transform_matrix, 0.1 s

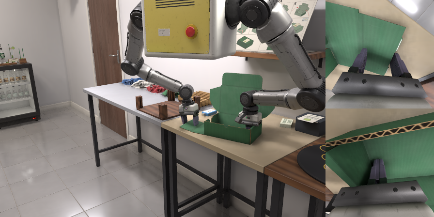R 334 -129 23, 0 -2 -100, -1 100 -2, 0. L 333 200 18, 0 -13 -99, -1 99 -13, 60. Base. Camera -901 -558 540, 76 58 -29, 60 -80 -4
right matrix: -1.000 -0.013 0.005 0.334 -0.013 1.000 -0.024 -0.129 -0.004 -0.024 -1.000 0.023; gripper: 0.000
left matrix: -1.000 -0.009 0.005 0.333 -0.010 0.992 -0.127 0.200 -0.003 -0.127 -0.992 0.018; gripper: 0.060
base: 0.000 0.000 0.000

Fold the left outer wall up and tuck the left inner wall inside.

right matrix: -1.000 -0.014 -0.002 0.330 -0.014 1.000 -0.001 -0.128 0.002 -0.001 -1.000 0.011; gripper: 0.001
left matrix: -1.000 -0.010 0.001 0.331 -0.010 0.980 -0.200 0.197 0.001 -0.200 -0.980 0.020
